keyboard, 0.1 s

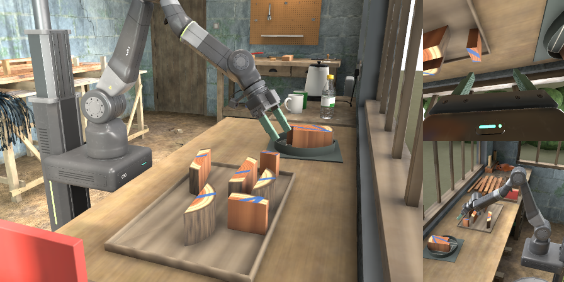R 195 274 978, 51 81 -29, 51 -1 86, 89. Base. Camera 402, 0 29 96, 100 0 0

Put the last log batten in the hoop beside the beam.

> a7 f1 s8
